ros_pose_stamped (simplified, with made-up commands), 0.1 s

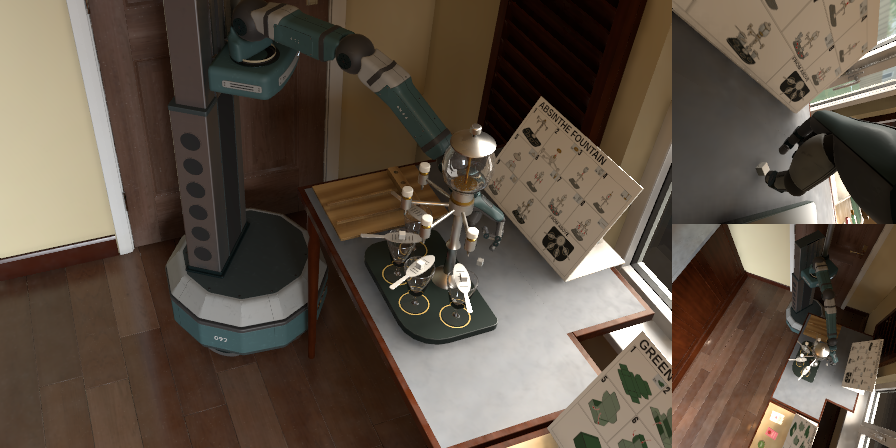R 769 -320 54, 2 -37 -93, 100 5 0, 18, tips 15 24 124, 15 70 125, 7 43 74. Base. Camera 706 -1809 1415, -16 72 -67, 97 24 4
pose: {position: {x: 0.7690, y: -0.3201, z: 0.0538}, orientation: {x: 0.678, y: 0.710, z: -0.132, w: 0.137}}
gripper: {position: 0.0179}
thumb: {thumb_x: 0.0151, thumb_y: 0.0237, thumb_z: 0.1240}
index: {index_x: 0.0151, index_y: 0.0699, index_z: 0.1254}
middle: {middle_x: 0.0067, middle_y: 0.0433, middle_z: 0.0741}
base: {forward: 0.0000, left: 0.0000, turn_left: 0.000}

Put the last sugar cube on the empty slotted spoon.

pose: {position: {x: 0.7691, y: -0.3206, z: 0.0518}, orientation: {x: 0.678, y: 0.710, z: -0.133, w: 0.137}}
gripper: {position: 0.0176}
thumb: {thumb_x: 0.0152, thumb_y: 0.0236, thumb_z: 0.1239}
index: {index_x: 0.0151, index_y: 0.0700, index_z: 0.1253}
middle: {middle_x: 0.0067, middle_y: 0.0433, middle_z: 0.0742}
